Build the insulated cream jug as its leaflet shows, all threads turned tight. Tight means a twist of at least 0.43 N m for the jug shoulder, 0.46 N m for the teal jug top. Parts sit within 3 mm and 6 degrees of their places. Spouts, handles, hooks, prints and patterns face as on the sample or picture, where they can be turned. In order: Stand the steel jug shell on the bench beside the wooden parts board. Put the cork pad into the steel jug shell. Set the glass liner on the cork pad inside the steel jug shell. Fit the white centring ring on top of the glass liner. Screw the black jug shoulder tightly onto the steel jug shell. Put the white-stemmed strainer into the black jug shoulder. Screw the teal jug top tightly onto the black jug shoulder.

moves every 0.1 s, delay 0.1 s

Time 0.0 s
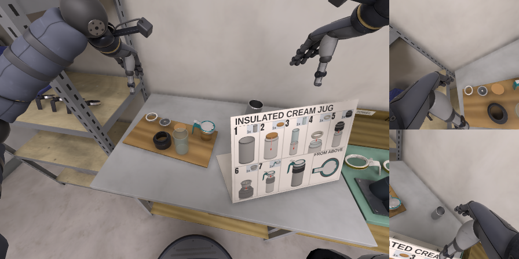C548 R579547352500600500495500600096t515488623i521606624m504606625r487607622l472604602e629545283 L453562365500600500505500400096t515512623i521394624m504394625r487393622l472396602e395550300

hold
R500497500 L500497500
R500490500e500491500 L500490500e500491500
R500482500e500483500 L500482500e500482500
R500476499e499478501 L500476499e501478501
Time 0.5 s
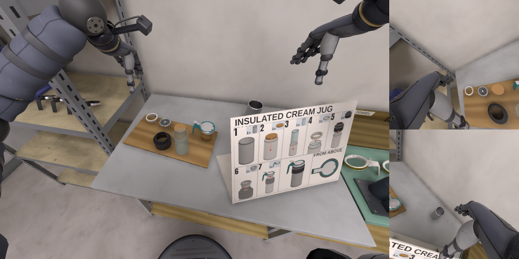C548 R579546352500600500495500600096t515488623i521606624m504606625r487607622l472604602e628546283 L453561365500600500505500400096t515512623i521394624m504394625r487393622l472396602e395551300

R500479499e499481501 L500479499e500480501
R500482500e500483501 L500482499e500483500
R500482500e501481499 L500482500e500482500
R500484500e502480497 L500485500e499481499
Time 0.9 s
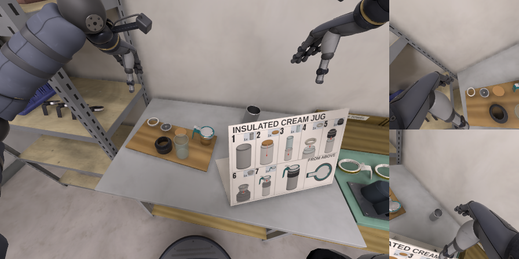C548 R579545352500600500495500600096t515488623i521606624m504606625r487607622l472604602e628546284 L453560364500600500505500400096t515512623i521394624m504394625r487393622l472396602e395551300

L500492500
hold
hold
hold
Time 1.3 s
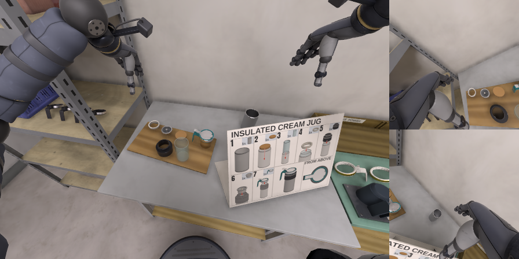C548 R579547352500600500495500600096t515488623i521606624m504606625r487607622l472604602e629545283 L453562365500600500505500400096t515512623i521394624m504394625r487393622l472396602e395550300

hold
L502503496501499498500
L504508493502499495500
L507515489502498491500
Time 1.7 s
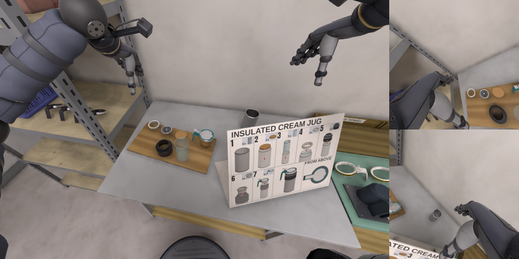C548 R579547352500600500495500600096t515488623i521606624m504606625r487607622l472604602e629545283 L454563364502600501506501400096t515512623i521394624m504394625r487393622l472396602e394550299

L509521486503496489500
L511525483504496486500
L513527481505496484500
L514529480505495484500
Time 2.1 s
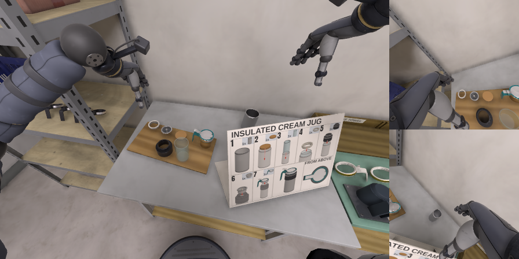C548 R579547352500600500495500600096t515488623i521606624m504606625r487607622l472604602e629545283 L458570359517598506511504401096t515512623i521394624m504394625r487393622l472396602e389559294

L514530480504495484500
L514530480504495484500
L514530480505495484500
L514530480505496484500
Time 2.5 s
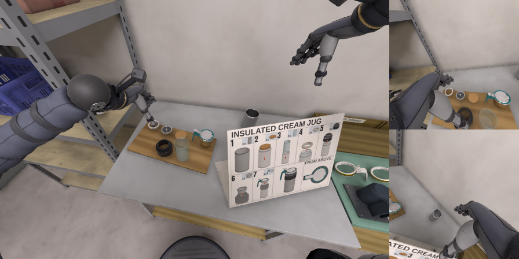C548 R579547352500600500495500600096t515488623i521606624m504606625r487607622l472604602e629545283 L466584350541590516521508402096t515512623i521394624m504394625r487393622l472396602e384571285

L514529480504496484500e490523473
L513526482504496485500
L511522485503496488500
R500500500 L508517489502498492500
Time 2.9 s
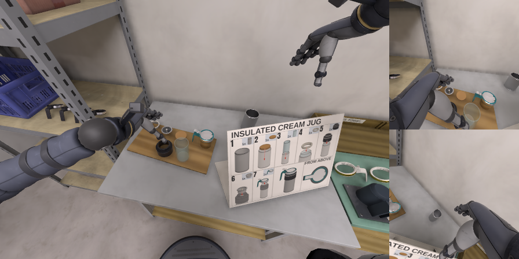C548 R579547352500600500495500600096t515488623i521606624m504606625r487607622l472604602e629545283 L473596342559577524528509404096t515512623i521394624m504394625r487393622l472396602e380582274

L505511493502499494500
L502505497501499497500
L500501499
hold
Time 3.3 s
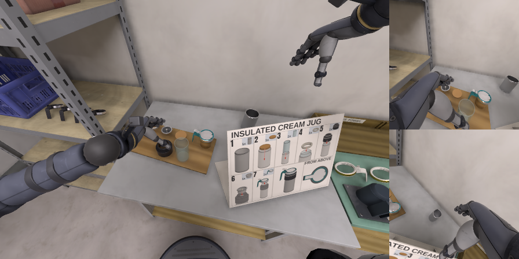C548 R579547352500600500495500600096t515488623i521606624m504606625r487607622l472604602e629545283 L475600340564572527531509405096t515512623i521394624m504394625r487393622l472396602e380587269

L500500500
B500500501
B500500508
B500500522
B500500539
R497500501 L498500500 B500500553
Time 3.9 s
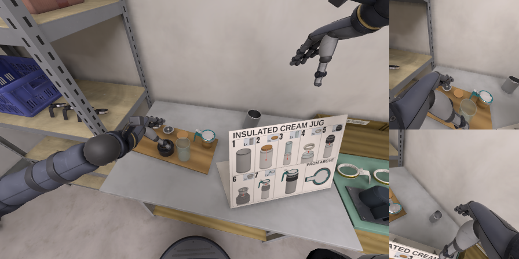C548 R579547352500600500495500600096t515488623i521606624m504606625r487607622l472604602e628545283 L474599340563572527531509405096t515512623i521394624m504394625r487393622l472396602e380587270

L497500500 B500500563
R497499501 B500500569
L499500499 B500500571
B500500570
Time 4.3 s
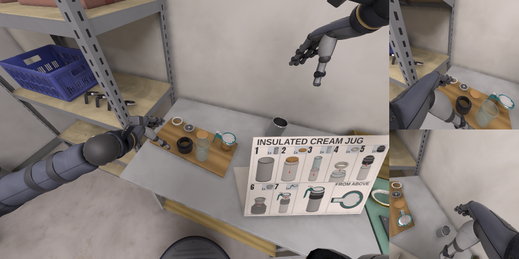C548 R579547353500600500495500600096t515488623i521606624m504606625r487607622l472604602e629545283 L474600339564572527531508405096t515512623i521394624m504394625r487393622l472396602e380587269

B500500565
B500500555
R501500499 B500500543
B500500528
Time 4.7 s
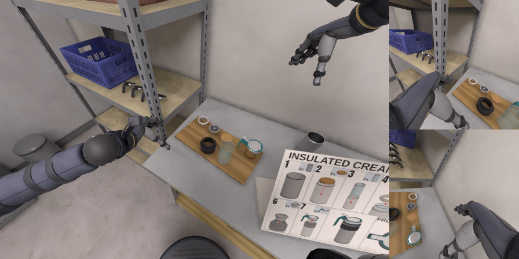C548 R579547353500600500495500600096t515488623i521606624m504606625r487607622l472604602e627545286 L474600339564572527531508405096t515512623i521394624m504394625r487393622l472396602e379586267

L502500500 B500500513
R503500499 L503500500
hold
hold
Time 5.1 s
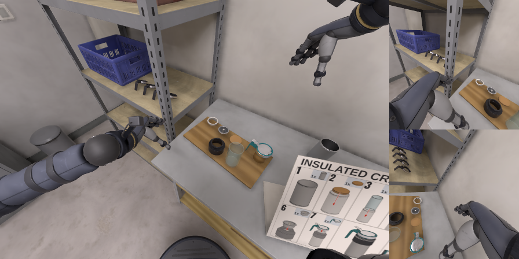C548 R579547352500600500495500600096t515488623i521606624m504606625r487607622l472604602e629545283 L475600339564572527531508405096t515512623i521394624m504394625r487393622l472396602e380587269

hold
hold
Re501498498
Re503490493
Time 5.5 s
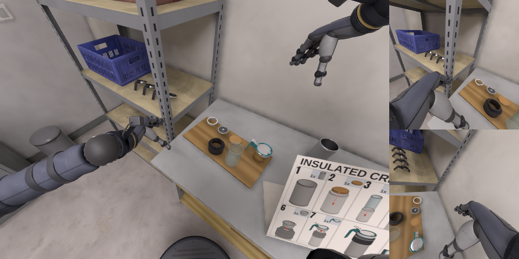C548 R579547352500600500495500600096t515488623i521606624m504606625r487607622l472604602e629545283 L475600339564572527531508405096t515512623i521394624m504394625r487393622l472396602e380587270

Re504485490
Re504483489
Re504485489
Re502485491
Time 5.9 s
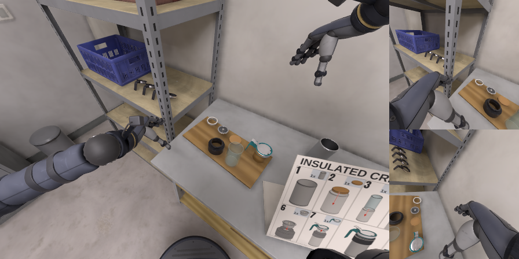C548 R579547352500600500495500600096t515488623i521606624m504606625r487607622l472604602e630540280 L475599339564572527531509405096t515512623i521394624m504394625r487393622l472396602e380587270

Re502485490
Re502485489
Re501486491
Re500486492
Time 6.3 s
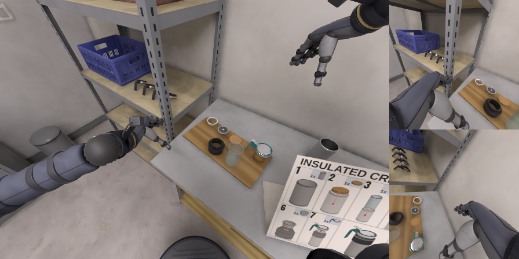C548 R579547352500600500495500600096t515488623i521606624m504606625r487607622l472604602e631533275 L475600339564572527531508405096t515512623i521394624m504394625r487393622l472396602e380587269

Re500485491
Re499485491
Re499485491
Re498485492
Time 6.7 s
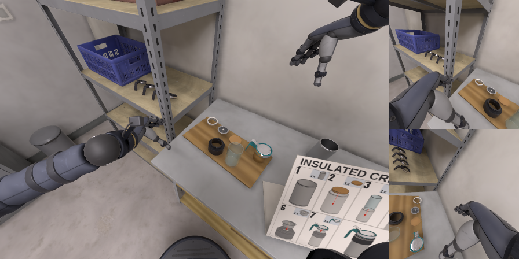C548 R579547352500600500495500600096t515488623i521606624m504606625r487607622l472604602e631527272 L475600339564572527531508405096t515512623i521394624m504394625r487393622l472396602e380587270

Re498484491
Re497483490
Re496482490
hold
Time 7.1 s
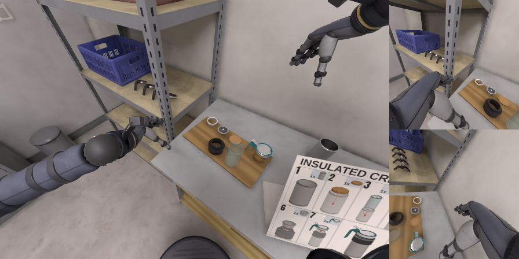C548 R579547352500600500495500600096t515488623i521606624m504606625r487607622l472604602e630520268 L475600339564572527531509405096t515512623i521394624m504394625r487393622l472396602e380587270

hold
hold
hold
hold
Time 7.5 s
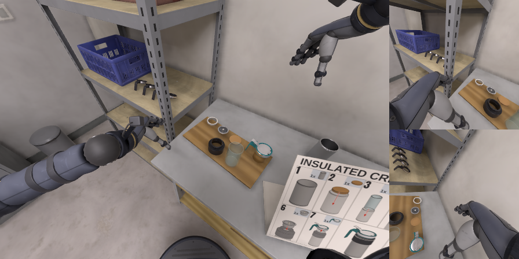C548 R579547352500600500495500600096t515488623i521606624m504606625r487607622l472604602e630518266 L475600339564572527531508405096t515512623i521394624m504394625r487393622l472396602e380587270

Ri501500500r500492501l500499501
Ri502500500m501500500r500462496l502480507
Rm502500500r502437471l505448498
Ri502500500m502500500r502447450l507438471
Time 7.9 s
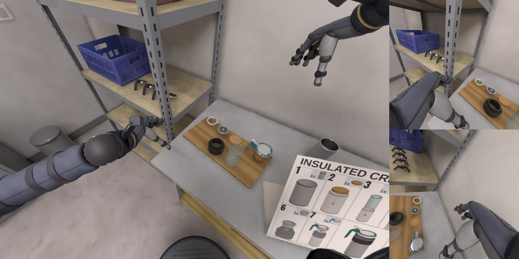C548 R579547352500600500495500600096t515488623i522605624m505606625r487580621l473591608e630518266 L475600339564572527531509405096t515512623i521394624m504394625r487393622l472396602e380587270

Rr502475452l505460452
Rl502487464
Rl500500483
hold
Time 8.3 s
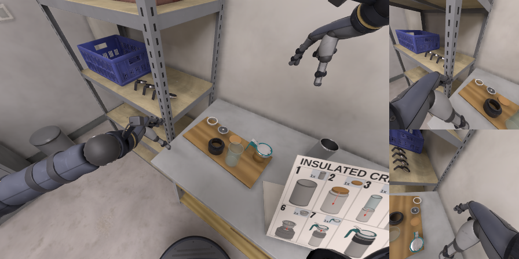C548 R579547352500600500495500600096t515488623i524605624m506606625r489540568l478538564e629518266 L475600339564572527531509405096t515512623i521394624m504394625r487393622l472396602e380587270

R503503500500502500500t500505501i500493501m500495500r501500498l501501497 L501504498500500498500t500497501i500502501m500501500r500503500l500502501
R509509499500505500500 L503510494501500496500t500485503i500507502m500504500
R518518497500509500500t500505501m500495500r500500499e510523498 L506519490502500492500t500495501i500503501m500502500
R528527496500513500500m500499500e513531495 L509529485502501487500t500502499m500502500
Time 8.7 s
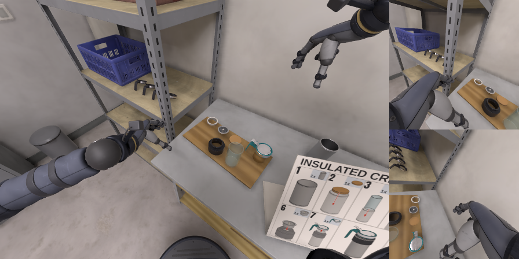C548 R582549352500600500500500600093t515492624i524599625m506602625r490540566l479539560e630519266 L476602338567569528531508405091t515504625i521399626m504396625r488396622l472398603e380588268

R535534497500516500500t500509502i500497501m500497501r500500499l500500499e513530490 L512537481503501483500i500498499
R537537497500518500500t500502500i500499500m500497500r500500501e512530489 L513540479503501482500t500504499
R538538496500519500500t500505501i500497500r500500499 L513541477503501481500i500499500
R538538496500519500500t500511501i499494501m500495500r500500497l500500498 L513541478504500481500
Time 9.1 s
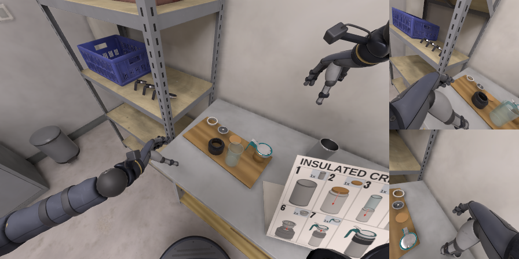C548 R596564351499600500524500597085t515498625i524597626m506599626r490540566l479539559e636532263 L481617330582550529531504405096t515509624i521398625m504397625r488396622l472398603e381598253

R538538495500519499500t500498500i500502500m501500500r500501500l500500501 L514540480504500482500
R538538496500519499500t500495499m500501500r500500501l500500501 L515538483503501484500
R538538496500519500500 L514531489502501487500
R538538497500519500500 L512521496502500490500
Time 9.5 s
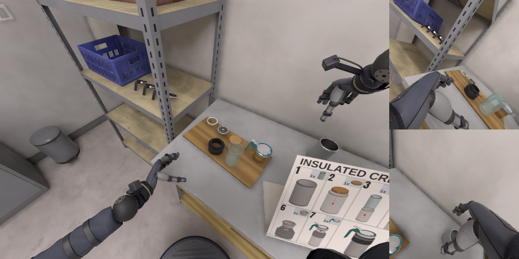C548 R613581349500600500550500586085t515498625i524597626m506598626r490540566l479539560e639542257 L488633322592526530531501405096t515509624i521397625m504397625r488396622l472398603e393614230

R538538497500519499500 L508512500501500494500
R538538496500519499500
R538537496500519500500 L500501501
R537537496500519500500
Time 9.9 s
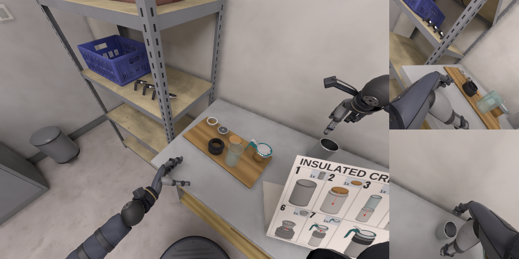C548 R629597347500600500573500569087t515496625i524598626m506598625r490540566l479539560e640547254 L490637322593519530531500405096t515509624i521397625m504397625r488396622l472398603e404621222

R535537496500518499500
R531536497500517499500e500503508
R522531498500514500500e499502510
R511523500500510500500e499501510
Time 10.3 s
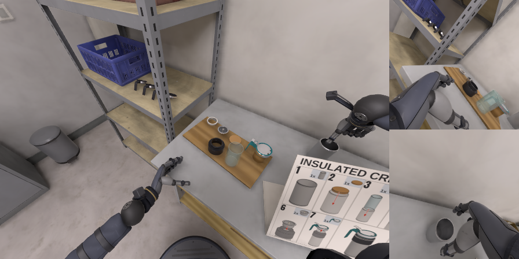C548 R644612346500600500588500548087t515496625i524598626m506598625r490540566l479539560e639548256 L490637322593519530531500405096t515509624i521397625m504397625r488396622l472398603e404620223

R503513500500506499500e500500507
R500506500e500501503
Re501501500
hold
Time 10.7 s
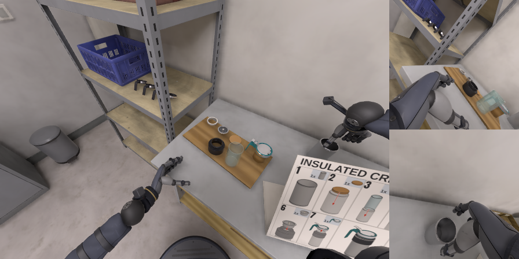C548 R646618346500600500591500541087t515496625i524598626m506598625r490540566l479539560e639549259 L490637322593519530531500405096t515509624i521397625m504397625r488396622l472398603e404621223

hold
hold
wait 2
R500505499
R500511499
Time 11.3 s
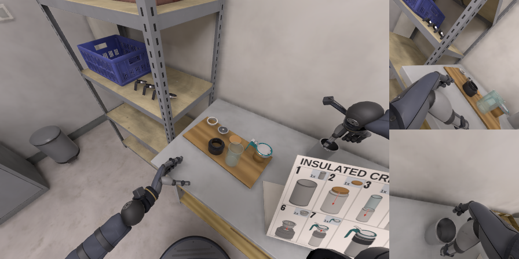C548 R646618346500600500591500541087t515496625i524598626m506598625r490540566l479539560e639549259 L490637322593519530531500405096t515509624i521397625m504397625r488396622l472398603e404621223

R500516500
R500518501
R499516500
R499511500
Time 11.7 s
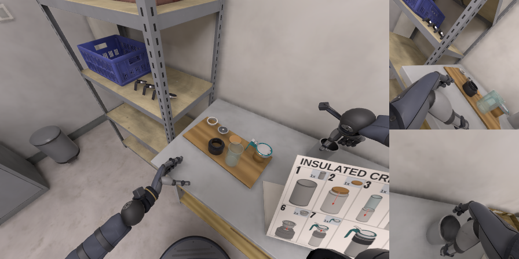C548 R646625346500600500591500541087t515496625i524598626m506598625r490540566l479539560e638550260 L490637322593519530531500405096t515509624i521397625m504397625r488396622l472398603e404621223

R500505500
hold
R500500500
hold
Rt500503500i500497500m500496500
Rt500511500i500489500m500488500
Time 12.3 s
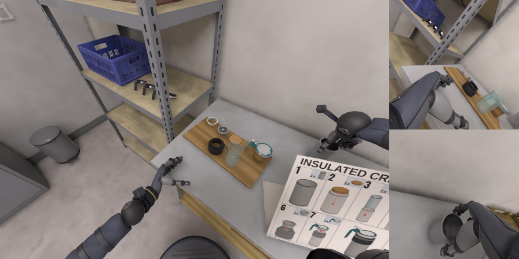C548 R645627346500600500591500541087t515496625i524598626m506598625r490540566l479539560e638550261 L490637322593519530531500405096t515509624i521397625m504397625r488396622l472398603e404621223

hold
Rt500510500i500490500m500490500
Rt500497500i500497500
Rt500503500i500499500m500498500
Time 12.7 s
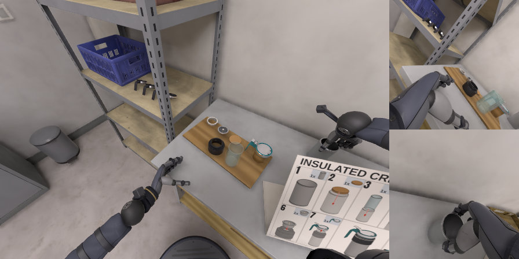C548 R645627346500600500591500541066t515506625i524587626m506586626r490540566l479539560e638550261 L490637322593519530531500405096t515509624i521397625m504397625r488396622l472398603e404621223

Rt501516500i499495500m500494499r500500498l500500498
Rt501529497i499489499m500490498r500500497l501500497
Rt501530496i499487499m500487497r500500497
Rt501529496i499485499m500485497r500500497l501501497
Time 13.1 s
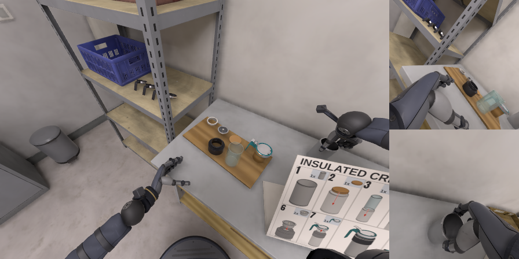C548 R645627346500600500591500541063t515508625i524586626m506586625r490540563l479539557e638550261 L490637322593519530531500405096t515509624i521397625m504397625r488396622l472398603e404621223

R500498500i499484499m500484497r500500497
R500490500r500500497l500500498
R499480500r500500497l500500498
R494468499500499500500
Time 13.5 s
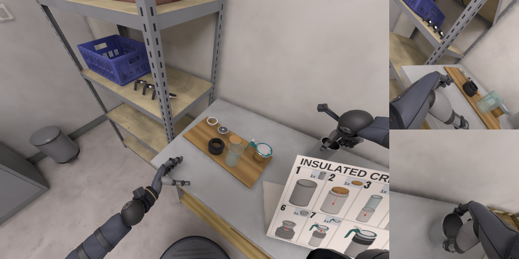C548 R646626346500600500591500541063t515508625i524586626m506585625r490540560l479540555e638550261 L490637322593519530531500405096t515509624i521397625m504397625r488396622l472398603e404621222

R489461498500498500500t501529495r500501497l500501498
R482460497500497500500
R474466496500497500500
R465474496500496500500m500485497r499501499l500501499
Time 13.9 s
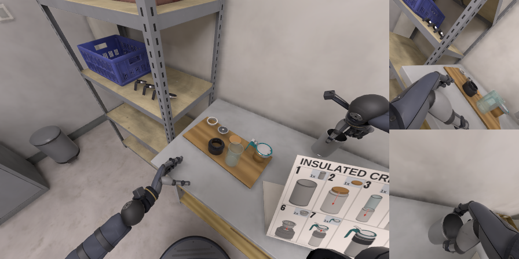C548 R640609345500600500590500544063t515508625i524586626m506585625r490541557l478541552e639549257 L490637322593519530531500405096t515509624i521397625m504397625r488396622l472398603e404621223

R457480495500495501500
R450486494500495501500t502526497i499487499m500487497r500501499l500501499
R446490493500495500500t502523498i499488500m500488498r500502499
R445492493499495500500t501521498i499489499e493489522
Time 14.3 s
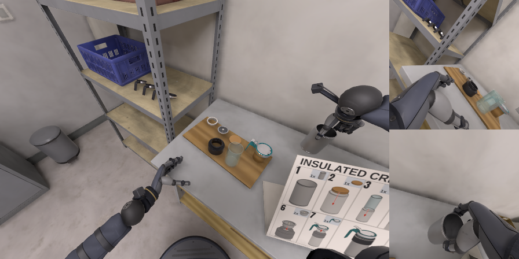C548 R621602343500600501587500550063t515508624i524586626m506585625r490542556l478542551e639548258 L490637322593519530531500405096t515509624i521397625m504397625r488396622l472398603e404621223

R444492493499495500500t501520498i499490499m500489498e493486524
R444491493500495500500t501524497i499488499m500488498e490486528
R444492493500494501500t501525497e488488530
R445492493499494501500e484487534
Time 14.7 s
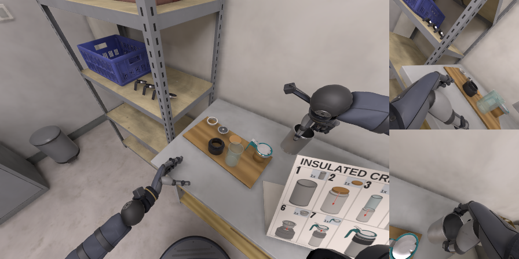C548 R600599340501600500583499556063t515507624i524586625m506585625r490543556l478542551e636543268 L490637322593519530531500405096t515509624i521397625m504397625r488396622l472398603e404621223

R445492493499495500500e481485537
R445492493500495500500e475483539 L500500500
R444492493500495501500t501524498e471483539
R444492493500495501500
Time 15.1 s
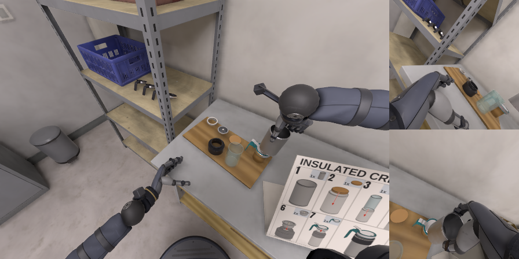C548 R573596336500600500578499563063t515507624i524586625m506585625r490543556l478542551e627537284 L490637322593519530531500405096t515509624i521397625m504397625r488396622l472398603e404621222

R444492492499494500500
R445491492499494500500e456476535
R445492493500495501500t501527497i499487500m500487498e451466529
R446492493500495501500t501528496i499486499m500486497e449467524
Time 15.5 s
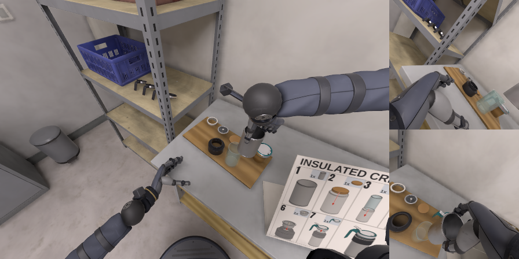C548 R549592333500600500572500569063t515507625i524586625m506585625r490543556l478542551e611529300 L490637322593519530531500405096t515509624i521397625m504397625r488396622l472398603e404621222

R447494493500494500500t501529496e450480523
R451498494500494500500e454492521
R456504494500495500500e457499518
R461510495500495501500e462504515
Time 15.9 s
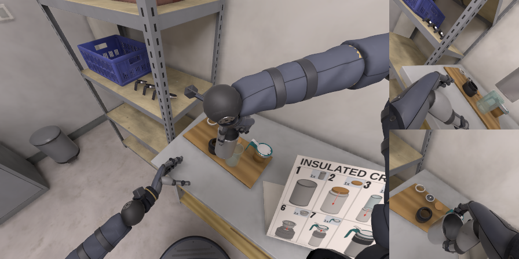C548 R528591331501600500567499575063t515507625i524585625m506585625r490543556l478542551e589520311 L491637322593519530531500405096t515509624i521397625m504397625r488396622l472398603e404621223

R465515495500495501500e466508514
R470521496500494501500e470511512
R475527497500494500500
R481533497500495500500
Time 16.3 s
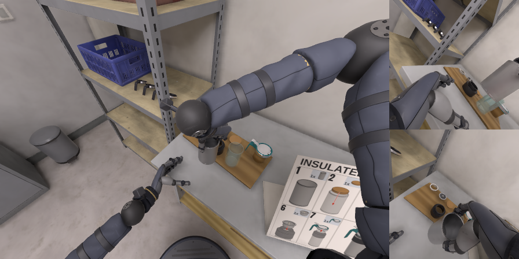C548 R513599329500600500560500580063t515507625i524585625m506585625r490543556l478542551e574522317 L491637322593519530531500405096t515509624i521397625m504397625r488396622l472398603e404621223

R486537498500495501500
R491541499500495501500t502528496i498487499e489532509
R495541499500495500500
R498533499500496500500
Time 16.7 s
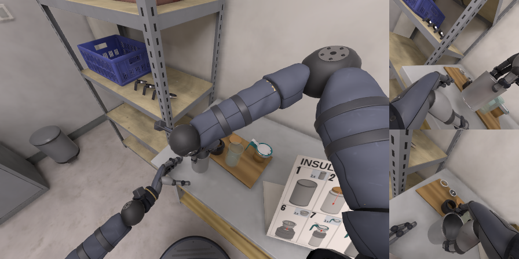C548 R508616328500600500555500584063t515507625i524585625m506585625r490543556l478542551e566533321 L491637322593519530531500405096t515509624i521397625m504397625r488396622l472398603e404621223

R500522499
R500513500
R500509500t501526497m500487498
R500506500i499487499
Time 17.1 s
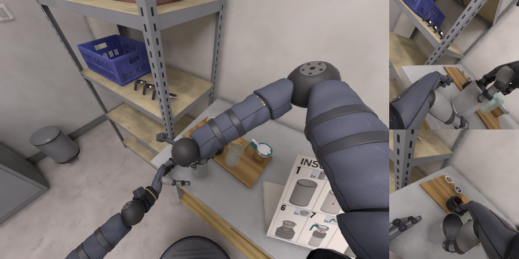C548 R507624328500600500552500585063t516507625i524586625m506585625r490543556l478542551e563540322 L491637322593519530531500405096t515509624i521397625m504397625r488396622l472398603e404621223

R501504499i499488499m500488498
R500502499t501525497
R500501500
R500500500
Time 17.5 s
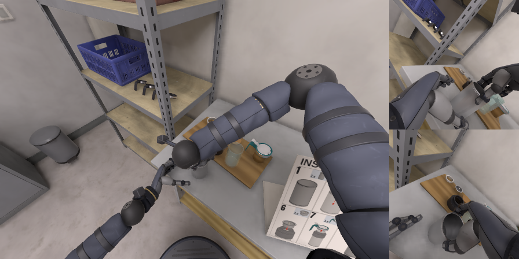C548 R507627328500600500552500585063t516507625i524586625m506585625r490543556l478542551e563542323 L491637322593519530531500405096t515509624i521397625m504397625r488396622l472398603e404621223

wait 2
Rt500513499i500494500m500494499
Rt499500500i500500501m500499500
Rt500499500i500502500m500501500
Rt500498500i500503500m500503500
